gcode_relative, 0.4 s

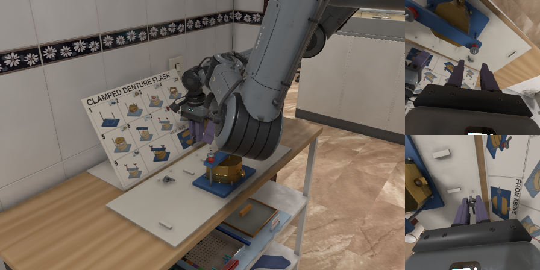R 539 -62 84, -1 0 -100, 100 0 -1, 17. L 375 74 192, 31 11 -94, -36 93 -1, 38. Base. Camera -168 791 633, 56 -70 -44, -78 -62 -1

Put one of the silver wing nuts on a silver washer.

T1 G91 G1 X0.4 Y0.3 Z2.3 A0.0 B0.0 C0.0 S0.2
T2 G91 G1 X0.5 Y-0.2 Z1.9
